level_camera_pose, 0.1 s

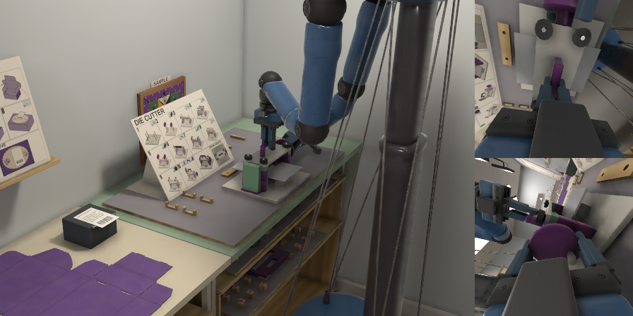R 179 902 2182, -51 0 -86, -43 86 26, 82. L 117 836 2080, 0 100 0, 86 0 -52, 15. Base. Camera 1001, 0 39 92, 100 -1 0
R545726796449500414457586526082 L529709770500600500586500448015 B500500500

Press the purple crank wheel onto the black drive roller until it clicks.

R545726795449500414457587526072 L529711770500600500585500448000
